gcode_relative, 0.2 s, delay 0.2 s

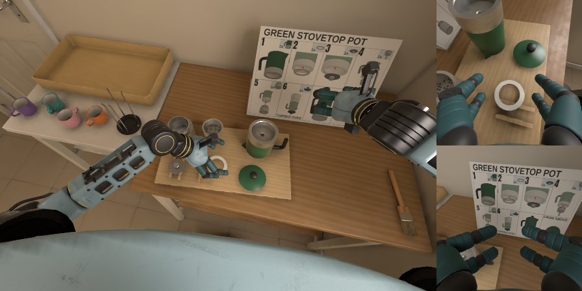R 517 -226 256, 81 14 -57, 18 -98 0, 32, tips 19 -24 109, 19 24 109, -19 24 109, -19 -24 109. L 383 47 76, 19 -60 -78, -97 -24 -5, 82, tips 18 49 131, 19 -50 132, -19 -49 132, -19 48 131. Base. Head 8 62. Camera 116 8 673, 46 7 -88, 14 -99 0

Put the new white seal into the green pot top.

T1 G91 G1 X0.0 Y0.0 Z0.0 A0.0 B0.0 C0.0 S32.4
T2 G91 G1 X0.9 Y-2.4 Z-12.4 A0.0 B0.0 C0.0 S83.2
